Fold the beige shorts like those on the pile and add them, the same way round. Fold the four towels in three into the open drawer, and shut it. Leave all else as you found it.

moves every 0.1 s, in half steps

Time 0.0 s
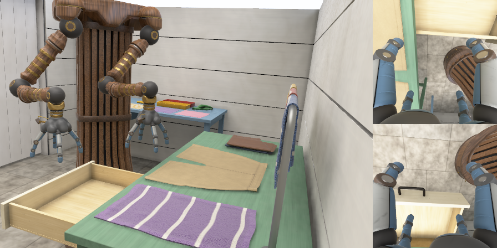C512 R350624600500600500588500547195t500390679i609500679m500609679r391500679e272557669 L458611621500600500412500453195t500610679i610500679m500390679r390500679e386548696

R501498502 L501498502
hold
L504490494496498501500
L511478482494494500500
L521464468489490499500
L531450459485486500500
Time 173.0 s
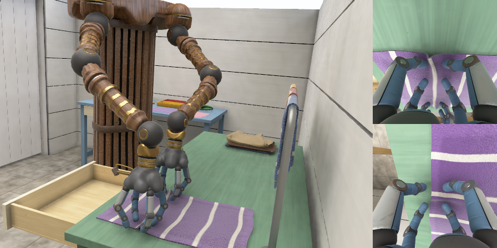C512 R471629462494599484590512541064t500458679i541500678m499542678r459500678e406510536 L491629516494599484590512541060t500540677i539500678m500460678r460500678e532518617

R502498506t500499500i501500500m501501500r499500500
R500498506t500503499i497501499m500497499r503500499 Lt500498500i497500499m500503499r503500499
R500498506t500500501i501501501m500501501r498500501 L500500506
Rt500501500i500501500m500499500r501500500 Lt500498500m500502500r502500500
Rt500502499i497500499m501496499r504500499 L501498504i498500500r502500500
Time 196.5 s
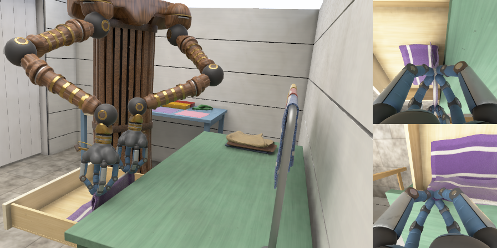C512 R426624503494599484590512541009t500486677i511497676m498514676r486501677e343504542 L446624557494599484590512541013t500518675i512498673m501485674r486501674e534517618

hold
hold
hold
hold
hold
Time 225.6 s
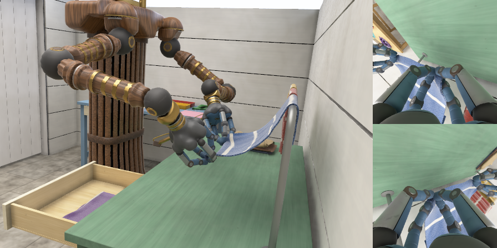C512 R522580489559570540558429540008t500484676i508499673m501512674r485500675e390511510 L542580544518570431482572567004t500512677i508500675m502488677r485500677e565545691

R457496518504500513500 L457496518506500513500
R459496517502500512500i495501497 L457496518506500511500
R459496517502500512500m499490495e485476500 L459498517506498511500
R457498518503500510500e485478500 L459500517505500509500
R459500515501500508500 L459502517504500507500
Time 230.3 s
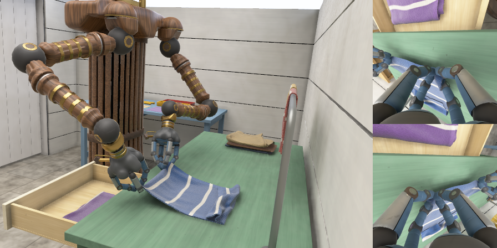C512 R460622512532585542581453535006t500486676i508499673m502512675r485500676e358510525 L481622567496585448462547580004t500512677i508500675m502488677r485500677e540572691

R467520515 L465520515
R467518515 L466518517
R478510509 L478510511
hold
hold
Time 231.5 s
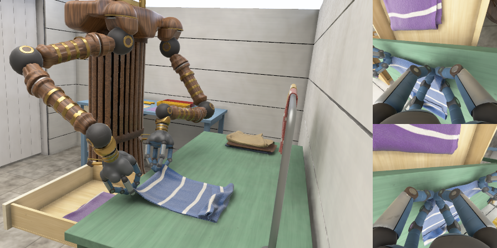C512 R454626514531585542581453535007t500486676i508499673m502512675r485500676e354512528 L475626570496585448462547580004t500512677i508500675m502488677r485500677e536575692

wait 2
R498496501t500504497i498501498m498494495r508500495 Lt500495496i495500496m498510493r511500493
R497494499t500491501i513501503m498508501r494500500 L499496504t500509500i511500501m498494498r496500498
R495494497t500479502i526501505m498523503r480500502 L501494508t500519501i524500503m498477501r480500501
R494492496t500476503i527501505m498527504r476500503 L500494513t500524503i525500504m498476502r476500502
R492492496t500482502i523501504m499523503r479500503 L498492513t500521502i524499504m499475503r477500503
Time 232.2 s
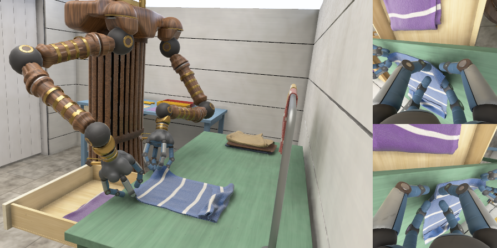C512 R453625512531585542581453535048t500465679i531500677m500533678r467500678e354511528 L475625571496585448462547580044t500532679i529500677m500469678r467500678e536575693

R492492494m500512501r489500502e501494497 L499492515m500487502r489500501e507496502
R491492492t500498500m500504500r496500501e501494497 L501494516t500505500m500494501
R491494490e503498497 L501494516t500501500i503500500m500499500
R489496491 L499496517
R489494491 L499496517
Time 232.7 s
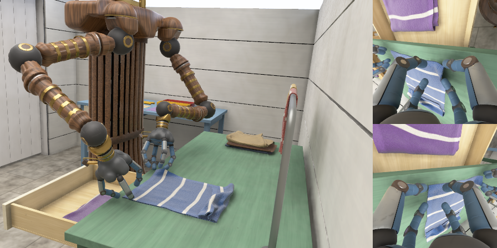C512 R451624510531585542581453535060t500460679i540500679m500540679r460500679e353510528 L475624575496585448462547580060t500540679i540500679m500460679r460500679e538575696

R491494490 L501496516
R491494490 L501496516
R491496492 L499496515
R492496494 L500496513
R495496497 L499496511
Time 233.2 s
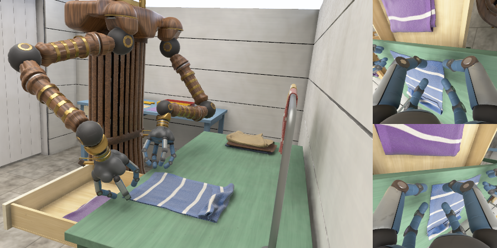C512 R449623507531585542581453535060t500460679i540500679m500540679r460500679e353510529 L475623578497585448462547580060t500540679i540500679m500460679r460500679e539575699

R497496497t500499500 Li501500500m500499500r499500500
R497488497496500501500t500494500i506500500m500506500r494500500 L501488508501506497500t500506500i506500500m500494500r494500500
R496474495493502504500t500488500i512500500m500512500r489500500e499468492 L501474510503516495500t500512500i512500500m500488500r488500500
R496464495491502505500t500484500i517500500m500517500r484500500e499454490 L503466510504522492500t500516500i516500500m500484500r484500500
R501464496490500507500i513500500m500513500e499458492 L504466505504524492500t500512500
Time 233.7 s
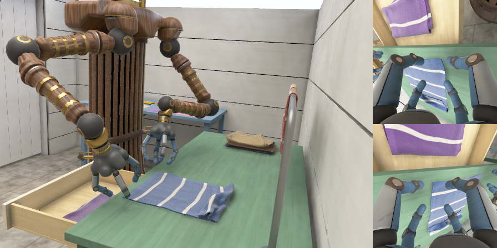C512 R448618505529588537582457537086t500447679i552500679m500552679r448500679e352503528 L476617580494586450475547584085t500553679i552500679m500448679r448500679e543571697

R504468494490500507500e505466490 L508470499504524492500
R507472496492502507500e507468489 L510472497504522492500
R509474495491502505500e512464486 L511474494504522492500
R513476496489500506500e516468484 L510476491503524491500
R514478498490500507500 L511480488503524491500
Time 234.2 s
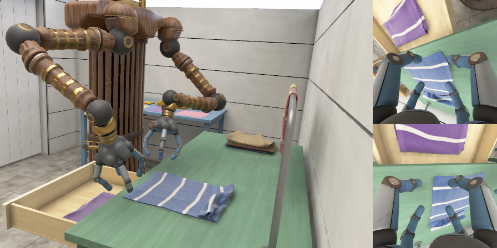C512 R451611503523593529585466540095t500443679i557500679m500557679r443500679e354493525 L478611578491589455498545589094t500557679i557500679m500443679r443500679e552561689

R518480498489502506500 L514482485504524492500
R520482498489502506500 L518484484504524492500
R522484497492500507500 L517486482504524492500
R524488496492500507500 L519488479504522492500e520454464
R527490498489500506500 L518490477504524492500
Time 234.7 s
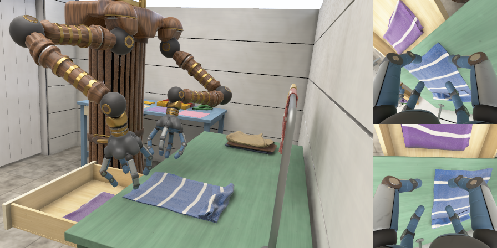C512 R457608501518596520587475542095t500443679i557500679m500557679r443500679e360486520 L483607572488591461521541589094t500557679i557500679m500443679r443500679e558549681

R527492500489502506500e535480478 L520492477503524491500
R527492500489502506500e541478476 L519494475503524491500
R529496499489500506500e541488478 L521496474504522492500
R531498498490500507500 L521498474504522492500e504468467
R531500498492502507500 L521500474504524492500
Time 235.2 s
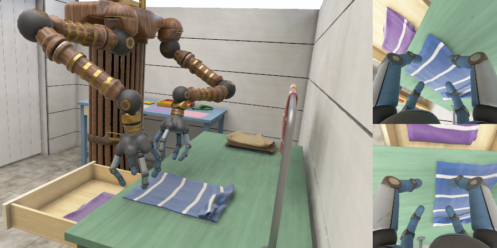C512 R465607499512599511589485543095t500443679i557500679m500557679r443500679e370481515 L489607565487594467544535583094t500557679i557500679m500443679r443500679e561539672

R531498498489502506500 L522498472503524491500
R530506501489500506500 L521506474503522491500
R532504500489500506500 L523504474501522491500
R534506500490500507500 L524506476504524492500
R534506500490502507500 L524508476504524492500
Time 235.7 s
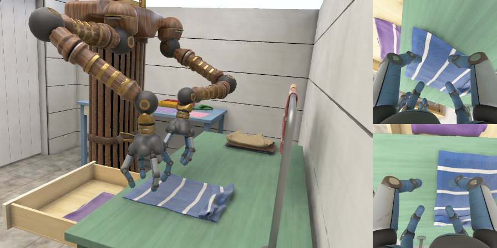C512 R473609498505600501590495543095t500443679i557500679m500557679r443500679e382480509 L495609557488596474564528572094t500557679i557500679m500443679r443500679e560531665

R531508498489502506500 L523508474501522491500
R531510498489500506500 L522510476501522491500e490476468
R529512499489500506500 L520512479503524491500e488478468
R528512497490502507500 L524514482503524491500e484486469
R527514498490502507500 L522514484503522491500e485486473
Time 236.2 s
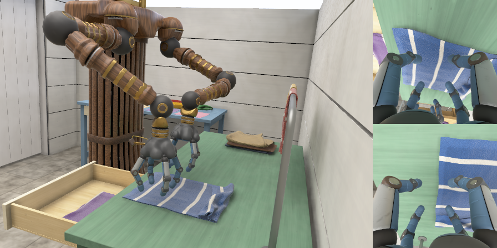C512 R482613496499600492591504542095t500443679i557500679m500557679r443500679e395482505 L502613551490597479580520556094t500557679i557500679m500443679r443500679e557526657

R527516500489500506500 L522514484503522491500
R525516498489500506500 L519516488503524491500
R524516496489500506500 L518518490504524492500
R516512499493500504500 L513512494502516493500
L506504500
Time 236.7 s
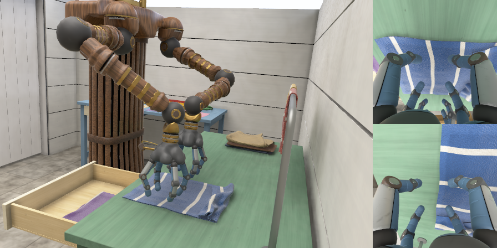C512 R487617495494599485590512541095t500443679i557500679m500557679r443500679e406486503 L507617547494598484591512541094t500557679i557500679m500443679r443500679e554524652

R499498503498500501500
hold
L499498503
R499500503 L499502503
R499506503 L499508503
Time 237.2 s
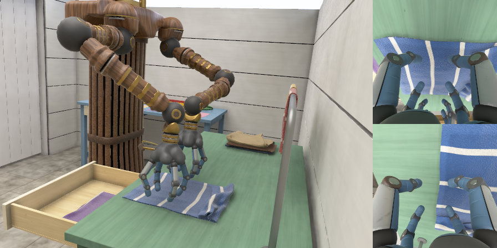C512 R487618495494599484590512541095t500443679i557500679m500557679r443500679e407486503 L507618548494598484590512541094t500557679i557500679m500443679r443500679e554524652

R499512504 L497512505
R497514505 L497514505
R498516507 L497516505
R498518507e508516499 L496518508
R498518507e508514499 L496520508
